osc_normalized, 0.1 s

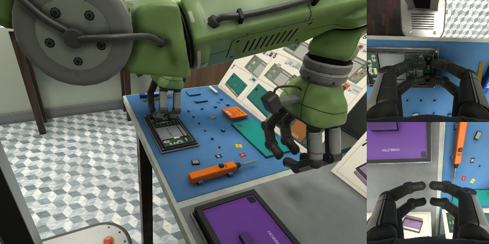R 455 -266 85, 0 0 -100, 0 100 0, 6, tips 18 -11 131, 18 11 131, -18 11 130, -18 -11 131. L 326 56 14, -18 0 -98, 0 100 0, 7, tips 19 11 131, 18 -12 131, -18 -11 130, -18 12 131. Base. Camera 147 -485 350, 36 77 -53, 92 -38 6

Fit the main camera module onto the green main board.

[0.000, 0.000, 0.000, 0.000, 0.000, 0.000, 0.91, 0.000, 0.000, 0.000, 0.000, 0.000, 0.000, 0.000, 0.000, 0.000, 0.000, 0.000, 0.000, -0.001, -0.002, 0.022, 0.000, 0.000, 0.000, 0.89, 0.000, 0.000, 0.000, 0.000, 0.000, 0.000, 0.000, 0.000, 0.000, 0.000, 0.000, 0.000, 0.000, 0.000, 0.000]
